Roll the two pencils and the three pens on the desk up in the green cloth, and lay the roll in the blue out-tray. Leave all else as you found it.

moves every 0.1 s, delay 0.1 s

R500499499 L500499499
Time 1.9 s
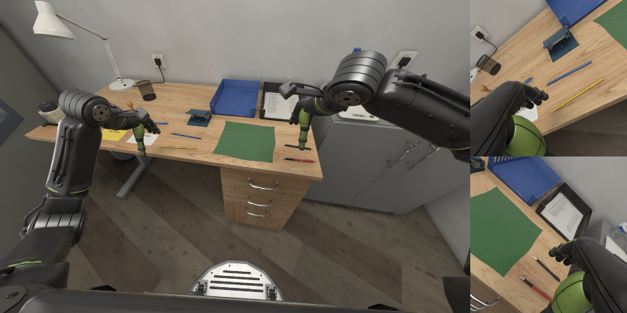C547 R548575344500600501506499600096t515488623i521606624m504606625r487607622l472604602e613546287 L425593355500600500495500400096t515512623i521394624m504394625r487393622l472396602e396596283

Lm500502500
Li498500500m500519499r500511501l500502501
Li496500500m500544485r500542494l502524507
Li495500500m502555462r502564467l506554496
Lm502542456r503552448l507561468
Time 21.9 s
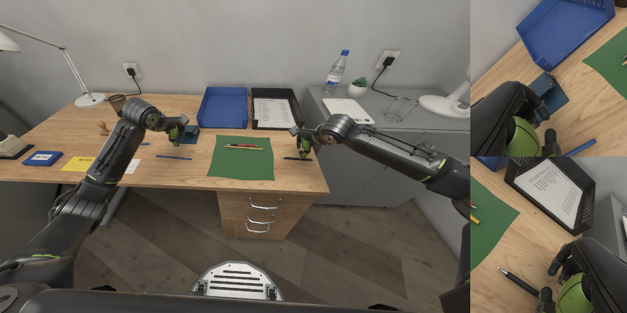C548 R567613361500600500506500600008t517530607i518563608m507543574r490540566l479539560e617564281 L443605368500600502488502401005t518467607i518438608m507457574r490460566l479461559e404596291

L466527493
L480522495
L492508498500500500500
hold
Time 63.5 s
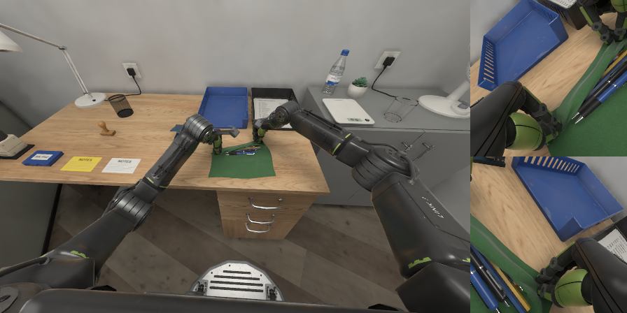C547 R528620388497600499452499588000t515538625i525549625m506550626r490540566l479539560e584571305 L482618369504600500491500400000t515458625i525454624m506451625r490457556l478458550e429604297

Rt504535483i494485493m498485491
Rm500486492r500500497l501500497
Rt504532484r500500497
R499504498l501501498
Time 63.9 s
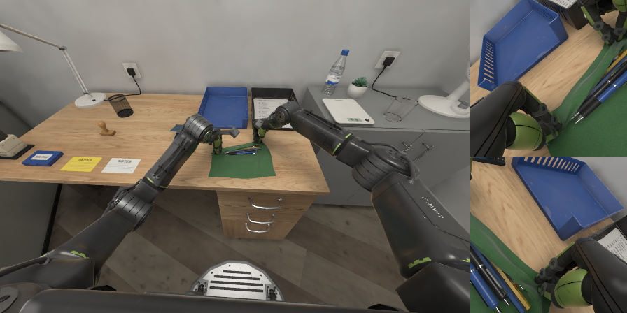C547 R528621388497600499452500588000t516541625i526549625m506548625r491540562l479539556e583571305 L482619370504600500491500400000t515458625i525454624m506451625r490457556l478458550e429604297

Rr500500497l500500498
R499503497l500500498
R499500497r499500497l500500498
R500496497l500501498
R501493497r500501498
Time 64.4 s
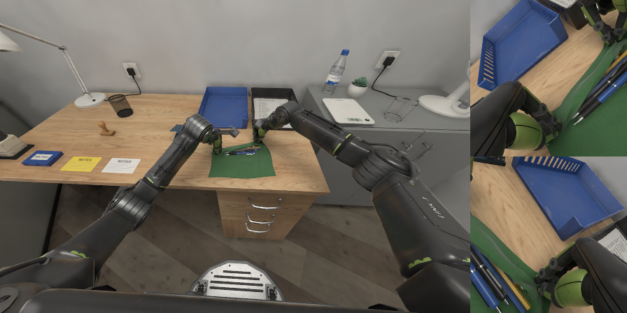C548 R528620387497600498452500588000t516541625i527549625m506549625r490540559l479540553e584571305 L482619369504600500491500400000t515458625i525454624m506451625r490457556l478458550e429604296

R501490497l500501499
R501490497r500501499l500501499
R500491498r499501499
Rl500501499
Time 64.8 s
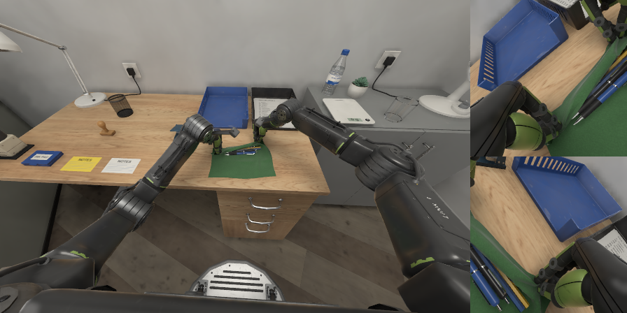C548 R528618386497600498452500588000t517541625i527549625m506549625r490541557l479541552e585570304 L482618369504600500491500400000t515458625i525454624m506451625r490457556l478458550e429604296

Rr500501499
Rr500502499
hold
R500498499
hold
R503496494500505500500 L500497499
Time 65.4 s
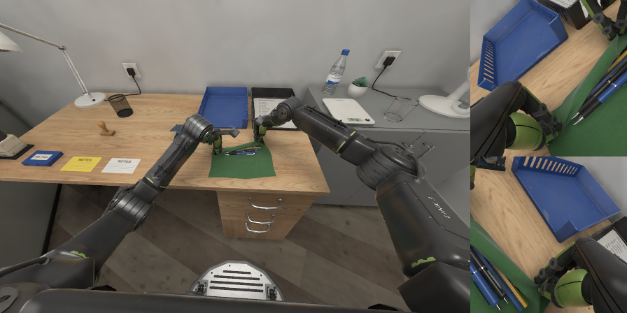C548 R528616386497600498452500588000t517541625i527549625m506549625r490543556l478542551e585569304 L482619369504600500491500400000t515458625i525454624m506451625r490457556l478458550e429604296

R507494487500512500500 L500495499
R510492483501515500500 L500493499
R510493482500516500500 L500493500
R509496481499516500500 L500494500
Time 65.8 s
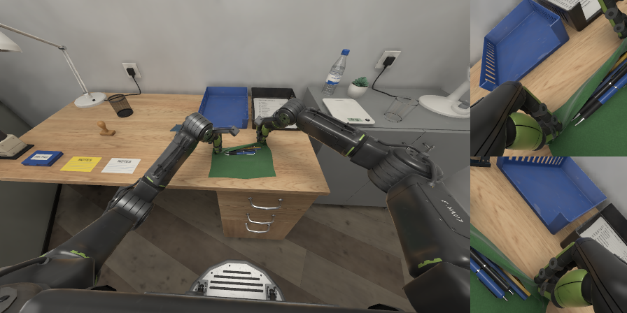C548 R531614381496600500468499595000t517541625i527549625m506548625r490543556l478542551e591569302 L482617369504600500491500400000t515458625i525454624m506452625r490457556l478458550e429604297

R507498480499516500500
R507500480500516500500 L499498498
R507501479500516500500
R506503480499514499500i492485493e506500496 L499501498
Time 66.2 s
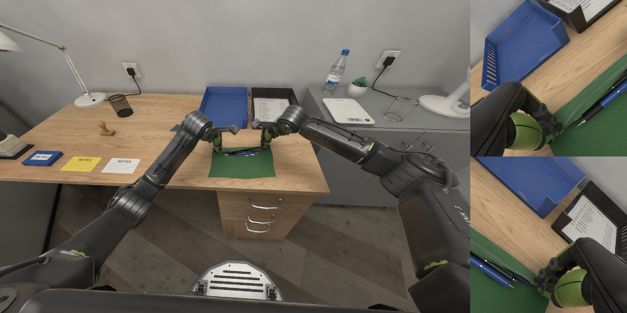C548 R534614372496600500492499600000t517542625i527549625m506548625r490543556l478542551e596570298 L482616369504600500491500400000t515458625i525454624m506452625r490457556l478458550e429603297

R504505482499511499500 L499503498
R503507483500508500500 L499505498
R501509484500506500500i494483492 L499506497
R500506489 L498505497
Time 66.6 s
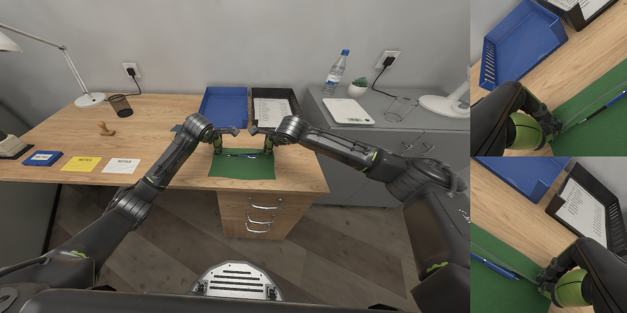C548 R536617365496600501507499600000t516542624i524551626m506548625r490543556l478542551e599571296 L482618369504600500491500400000t516458625i525454624m506452625r490457556l478458550e429604297

R501503495499501499500i494482492
R501500499
L499499500
hold
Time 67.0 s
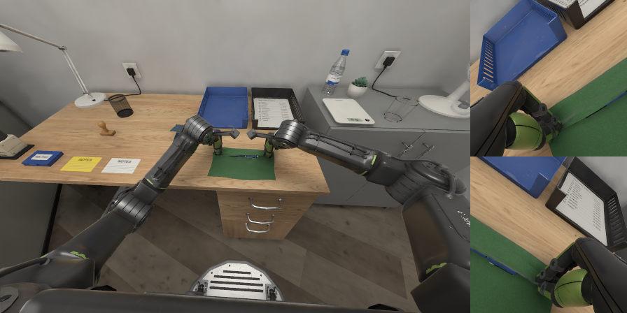C548 R536618363496600501509500600000t517542625i525550626m506548625r490543556l478542551e599572296 L482619368504600500491500400000t515457624i524455624m506452625r490457556l478458550e428605296

hold
hold
hold
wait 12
L499498499
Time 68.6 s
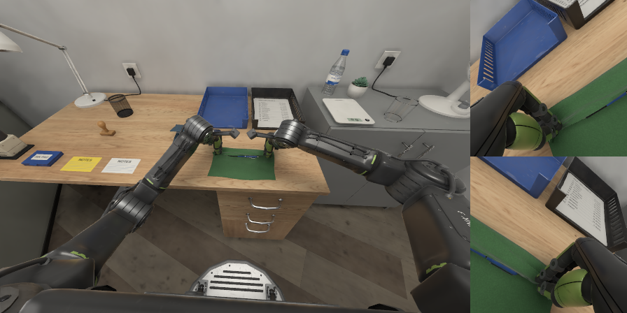C548 R536618363496600500509500600000t517542625i526550626m506547624r490543556l478542551e599572296 L482619368504600500491500400000t515456624i524455624m506452625r490457556l478458550e428605296

R500497499t501526488i495488495m499492495r500499501l500500501 L499497499t503476488i495509496m499509494r500501501l500500501
Rt499508496i497500499m500504499r500499502l500499503 L499497499t501494496i499498500m500497498r500502503l501503503
R501496499t498491499i498512500m501515501r500498505l500499505 L499496499t500511500i500485501m501485500r500504507l501502505
R501491497t498485500i498515500m501517501r500498509l501498505 L499491497t500516501i502483502m502484501r500502506l501502507
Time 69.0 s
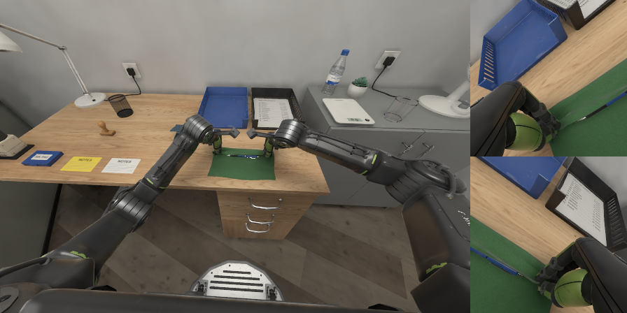C548 R535618363496600500509500600000t517544624i525553626m504549623r490542557l478541552e599572296 L482618368504600500491500400000t515456623i523451625m505450624r490458558l478460552e428605296

R500485494t498482501i499515500m502518502 L499485493t500517501i501483500m501485501
R498484486t499490501i499507500m501508501l500500502 L499484486t500509501i500491500m500493501r500500502
R497486478t500497500i500501499m501502500r500500502l500500502 L498486478t500503500m500498500r500500502l500500502
R497490471t500501500 L497490471r500500502
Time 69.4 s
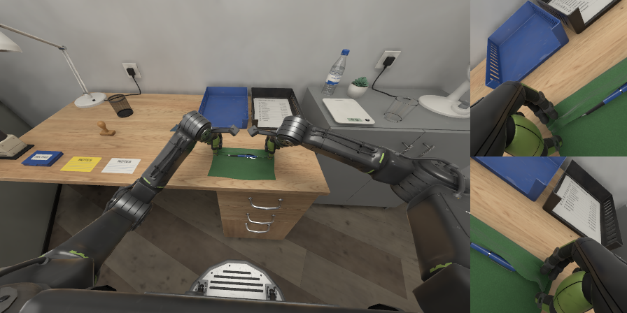C548 R535612358496600501509500600025t515527624i523567626m506567625r490540565l478540557e601570295 L481613364504600500491500400024t515472624i524434626m506433625r490460563l479461558e428604296

R498494467m500499500e510497493 L497495467t500499500m500501500r500500502
R499499464l501500501e511498492 L498499464499500500500
R500501465 L498501465e491508489
R500501478 L499501478
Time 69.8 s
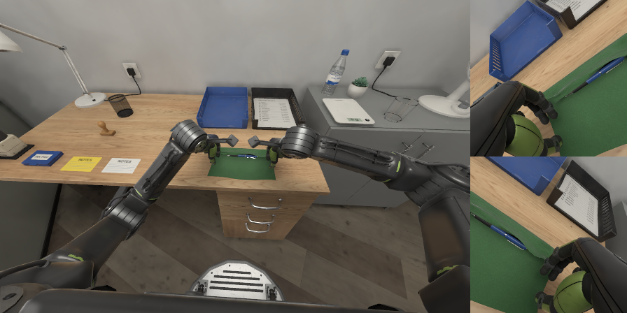C548 R535611344496600501509499600023t515528624i524566625m506566625r490540566l479540559e605569292 L480611350504600500491500400023t515472624i524434626m506434625r490460566l478461560e425607292

Rl500499501
hold
hold
hold
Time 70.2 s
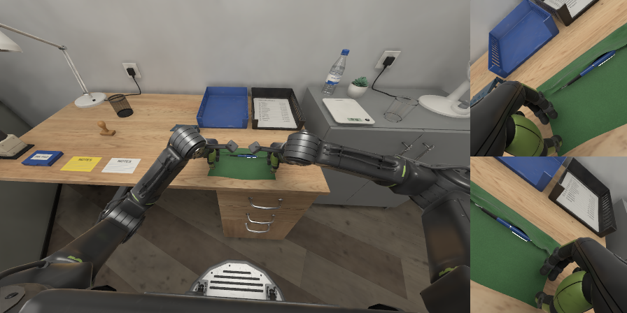C548 R535611341496600500509500600023t515528624i524566625m506566625r490540566l479539560e606569291 L480611346504600499491500400022t515472624i524434626m506434625r490460566l478461560e423608290

hold
R499504499 L499504499
R499514501 L500514500
R500520502 L500520500
R500520501 L500520500
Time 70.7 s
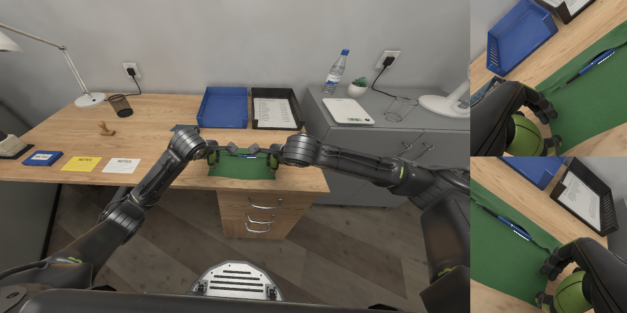C547 R535615341496600500509500600023t515528624i524566625m506566625r490540566l479539560e606572290 L480615347504600499491499400022t515472624i524434626m506434625r490460566l478461560e422610288

R500515499 L499515499
R499508499 L500508499
R500504499 L500505499
R500505499
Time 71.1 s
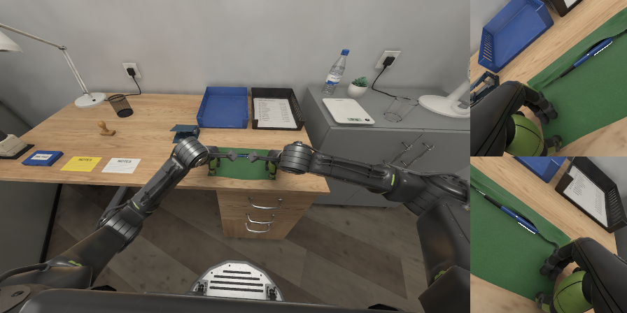C547 R535620342496600501509500600023t515528624i524566625m506566625r490540566l479539560e606574290 L480620347504600500491500400022t515472624i524435626m506435625r490460566l478461560e421612286

hold
Ri500501500 Li500500499
Rt501505499i499499500m500498500r500500498l500500499
R500505499t501507499i499498500r500500497l501500497
hold
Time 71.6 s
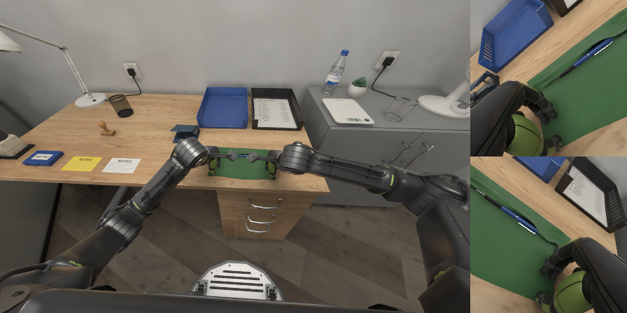C547 R535621342496600501509499600020t515530624i523566625m506565625r490540565l478539559e606575290 L480620347504600500491500400022t515472624i524435625m506435625r490460566l478461560e421612286

Ri500498500m500498500r500500497l501501497 Li500500501
Rt500501500m500499500r500500497l501500497
Rt500507498i500495499m500496499l500501498 Lt500495500i500504500m500504500
Rt501517494i499490497m500492497r500501498l500501498 L500504499i500505500
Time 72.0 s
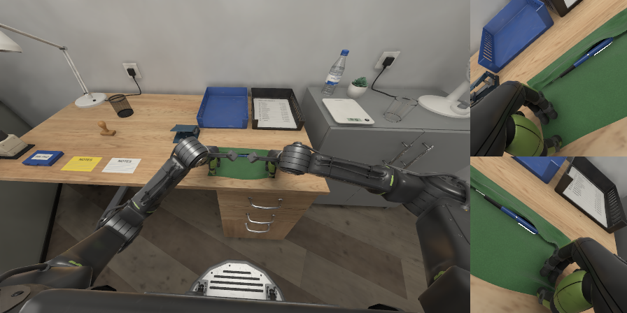C547 R535621342496600501509499600013t516535623i523564625m506562624r490540561l479539555e606575290 L480620347504600500491500400022t515472624i524435626m506435625r490460566l478461560e421612286

Rt503525489i498486495m499488495r500501498 Li500505500m500504500
Rm499490496r500501497l500501498 Lt500494500i500505500m500504500
R500503499t502515493i499491497 L499503500i500506500m500504501
R500504499t502515493m500493497r500501498l500501498 Lt501494500i500506500m500504501
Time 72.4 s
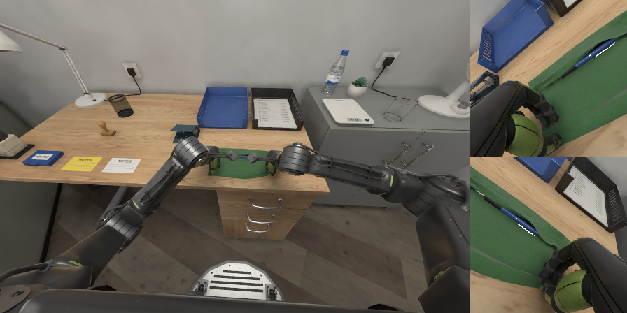C547 R534621342496600501509499600000t516546620i523557623m505555622r490541559l479541553e606575290 L480620347504600499491500400013t515469625i524441626m506440625r490460566l478461560e421612286

Rt502516493i499490497m500492497r499501498 Lt500493499i500506500m500505500
Rt502516492i498490497 Lt500494500i500506500m500505500
Rt502517492i498489497m500491497r499501499 Lt500494500i500506500m500505500
Rm500491496r500501499l500500499 L500504499t500495500i500506499m500505500
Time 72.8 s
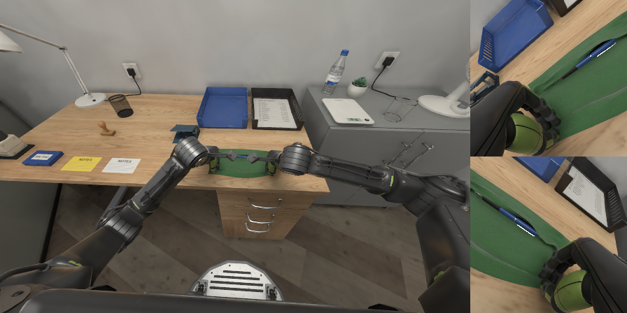C547 R535621342496600501509499600000t516546620i523557623m506554623r490542557l478542552e606575290 L480620347504600500491500400000t515462625i524449626m506447625r490460566l478461560e421612286

R500504499t502518491i498489496 Lt500493500m500505500
Rt502519491i498488496m499491496 Lt500497499m500505500
L500504500t501491497i498505498m500504498
Lt502478491i496511496m499509495r500499498l500500498
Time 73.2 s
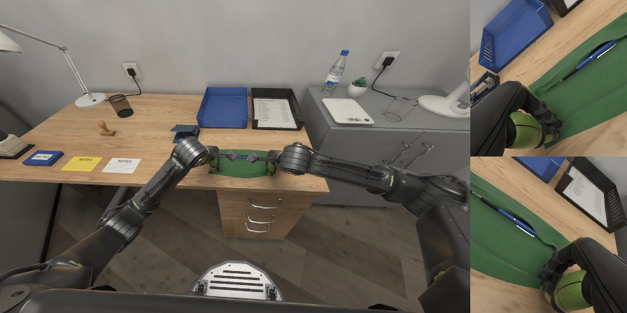C547 R535621342496600501509499600000t516545621i523556624m506554623r490543556l478542551e606575290 L480620347504600500491500400000t515461626i525450626m507449626r490460566l478461560e421612286

Rt502520490i498488495m500490495 Lt504467485i494515493m498513492r500500497l501500497
Rt502521490 L499503499t504465483i493517492m498515491
Lr500500497l501499497
Rt502521490 Lr500500497
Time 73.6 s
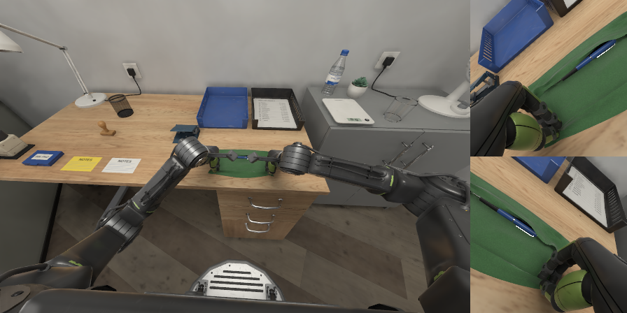C547 R535621342496600501509499600000t517546621i524555624m506554623r490543556l478542551e606575290 L480620347504600500491500400000t515460625i525452625m507450626r490460563l479461557e421612286

Rm499489495 L499503500l501499498
Lr500500497l500500498
Ri497488495 Ll500500498
Rm499489494 Lr500499497l500500498
Ll500499498
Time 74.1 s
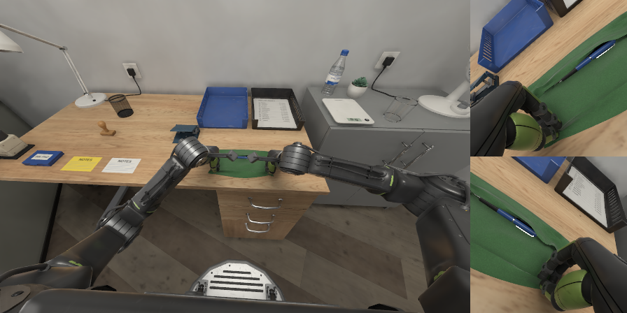C547 R535621342496600501509499600000t516546621i524555624m506554624r490543556l478542551e606575290 L480620347504600500491500400000t514460625i525453625m506450625r490460558l479460553e421612286

hold
Lr499499499
R500503499 L499502500l500499499
R500499499 L499499501r499499499
R500496500 L498496501r500499499
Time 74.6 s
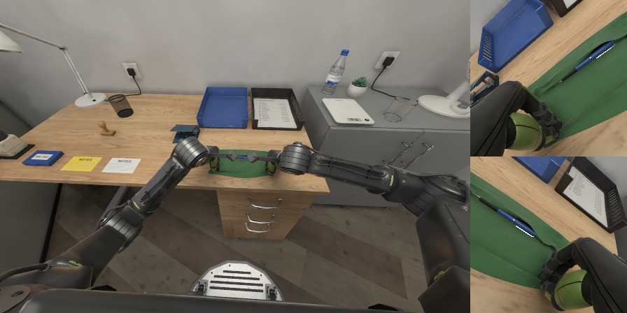C547 R535621342496600501509499600000t516546621i524555624m505553623r490543556l478542551e606575290 L480620347504600499491500400000t514460625i525453625m506450625r490458557l478459551e421612286

R501492501 L498493501r500498499
R501489500 L499491501
R501489500i497487495 L500491500
R501491501 L499493500
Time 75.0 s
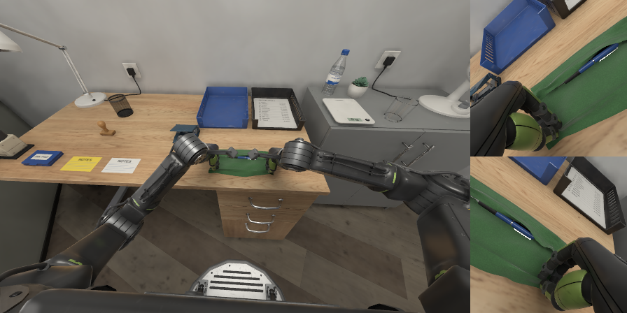C547 R535617342496600500509500600000t516546621i524555624m505553623r490543556l478542551e606573290 L480617347504600499491499400000t514460625i525453625m506450625r490457556l478458551e422611288

Rt502521489 L499495501
Rm500489495 L499498500
hold
hold
Rt502522489
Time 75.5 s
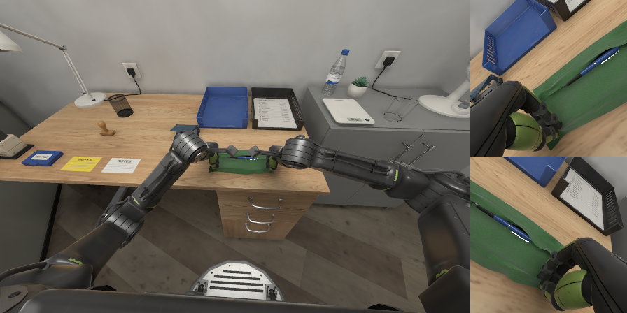C548 R535616342496600500509500600000t517546622i525555624m505552623r490543556l478542551e606573290 L480617348504600499491500400000t514460625i525453625m506450625r490457556l478458551e422610288

R500496504i496487495 L500496505
R501488517 L501489519
R502483529m501489494 L502485531
R503486536t502523488i497486494 L503487537
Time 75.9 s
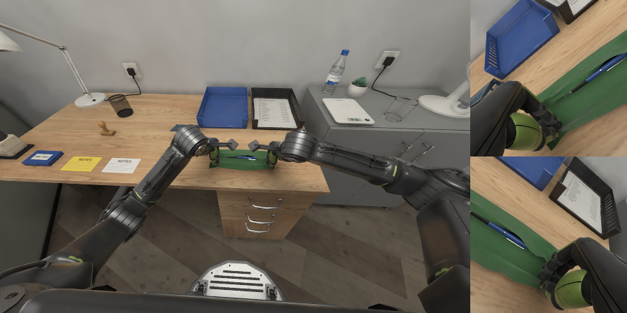C547 R535613348496600500509500600000t516546622i524555625m505552624r490543556l478542551e605572292 L481614353504600499491500400000t514460625i525453625m506450625r490457556l478458551e424608291

R503493538i497485494e489492511 L503492539
R503500538m497488493e488496510 L503498539
R503506536t500524488e487500509 L503505537
R502512533 L504511534
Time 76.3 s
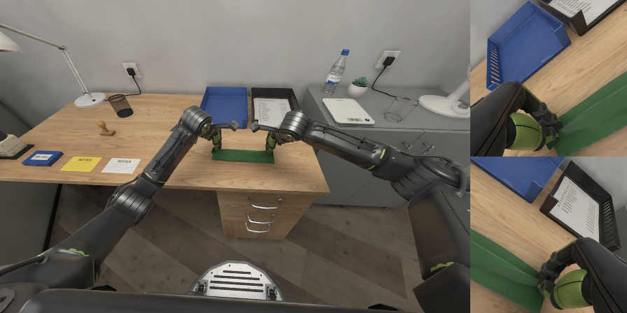C548 R537612364496600500509501600000t519546622i525555625m509553625r490543556l478542551e600569296 L482612370503600499491499400000t514460625i525453625m506450625r490457556l478458551e429602299

R502513530m496487493 L503514532
R502510527i495484493 L503511529
R502506525 L502506526
R501503523 L502502524
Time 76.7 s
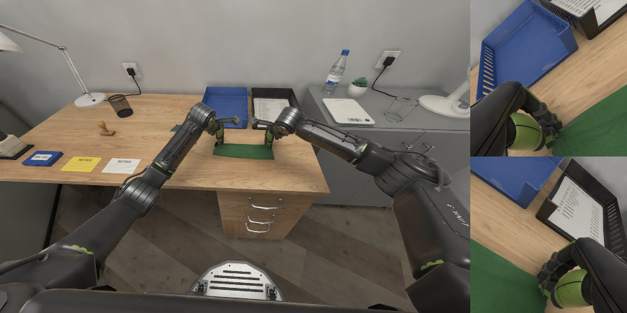C548 R538617377497600500509501600000t518546622i524556626m505549623r490543556l478542551e594570299 L483618383503600498491499400000t514460625i525453625m506450625r490457556l478458551e434598303

R501501522 L502501524
R502501522 L502501523
R501501519 L502501519
R501500510 L501500509
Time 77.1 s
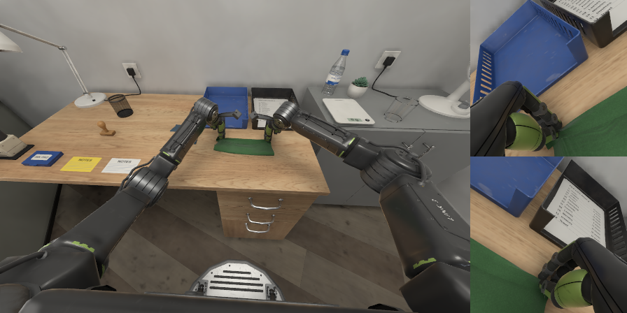C548 R539619388497600500509501600000t517546622i523556626m504549623r490543556l478542551e586570303 L485619395503600499491499400000t514460625i525453625m506450625r490457556l478458551e441591308

hold
L500498499
hold
hold
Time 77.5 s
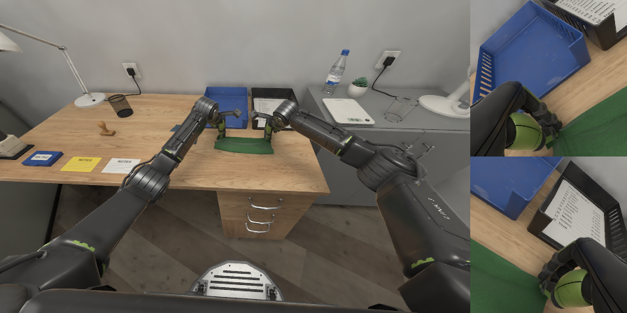C548 R539618389497600500509500600000t517546622i523556626m504549623r490543556l478542551e586570304 L485619395503600499491499400000t514460625i525453625m506450625r490457556l478458551e441591308

hold
hold
R499499499
hold
hold
